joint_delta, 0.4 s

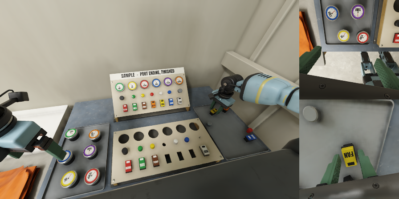R joints 91 63 -99 74 -90 71 -94, 485 -505 903, 0 0 -100, 96 28 0, 36. L joints 97 62 -66 139 105 -104 64, 286 250 1120, -1 0 -100, -24 -97 1, 110. Torso joints 502. Base. Head -11 44. Camera 115 -16 1431, 71 -14 -69, -20 -98 0

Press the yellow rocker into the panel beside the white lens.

R501500500501500501501473 B500500500 E500500
